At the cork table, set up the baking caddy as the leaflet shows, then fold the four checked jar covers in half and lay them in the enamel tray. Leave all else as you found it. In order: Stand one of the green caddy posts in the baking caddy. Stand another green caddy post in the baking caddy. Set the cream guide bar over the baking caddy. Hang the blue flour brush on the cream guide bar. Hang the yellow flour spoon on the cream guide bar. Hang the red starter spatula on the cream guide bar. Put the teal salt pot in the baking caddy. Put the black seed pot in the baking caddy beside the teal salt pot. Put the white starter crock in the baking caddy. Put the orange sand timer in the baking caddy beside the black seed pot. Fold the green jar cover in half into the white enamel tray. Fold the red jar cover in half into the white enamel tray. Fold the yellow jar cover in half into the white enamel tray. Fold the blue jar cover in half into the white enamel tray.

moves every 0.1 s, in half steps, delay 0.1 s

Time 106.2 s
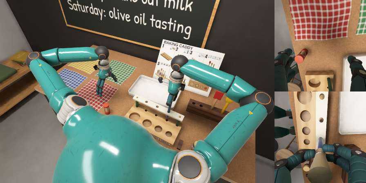C546 R545658385500600500545500589012t500483629i512512630m488512630e601607337 L456671428500600500558500582126t500575645i512426647m488426647e384611406

R500518500
R500510500
hold
hold
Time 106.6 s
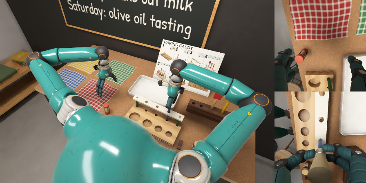C546 R545662385500600500545500589012t500483629i512512630m488512630e602608337 L456671428500600500558500582126t500575645i512426647m488426647e384611406

hold
R500502500
R500504500
R500508500e500500500
R500512500e500500500
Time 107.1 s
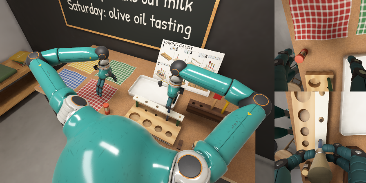C546 R545663385500600500545500589012t500483629i512512630m488512630e602608338 L456671428500600500558500582126t500575645i512426647m488426647e384611406

R500512500e502502499
R500512500
R500512500
R499514498
